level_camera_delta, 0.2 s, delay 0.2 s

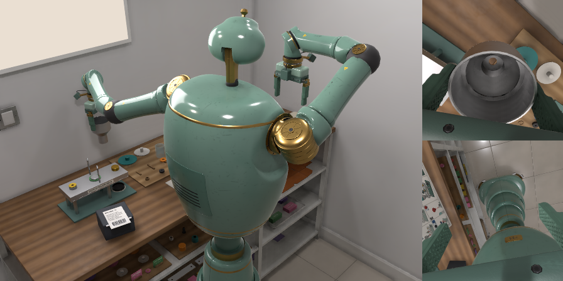R 269 614 1418, 0 100 0, 67 0 -74, 110. L -527 849 1719, 0 100 0, 39 0 92, 89. Base. Camera 1113, -1 48 87, 100 3 0

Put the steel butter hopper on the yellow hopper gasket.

R500500500500500500500 L447495399499429500493 B500500500
